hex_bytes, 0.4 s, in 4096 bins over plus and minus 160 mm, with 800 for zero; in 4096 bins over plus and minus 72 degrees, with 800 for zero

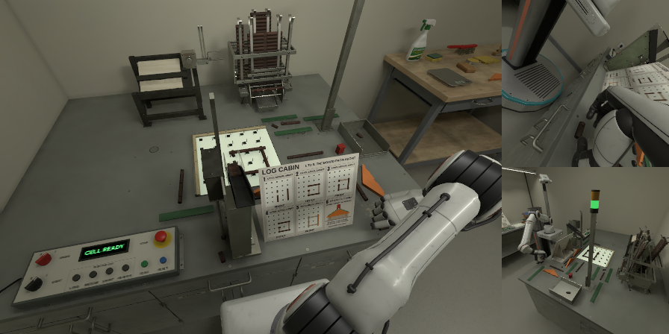R 514 824 455, -6 98 19, -97 -1 -23, 27, tips 23 33 155, 24 101 156, 9 62 105, -14 58 94, -30 56 84. Base. Head -12 47. Camera 1642, 0 73 68, 100 0 0

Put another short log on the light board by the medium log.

82B8018CC800800800CC1800800800800800800800800800800800800800800800800800800800800
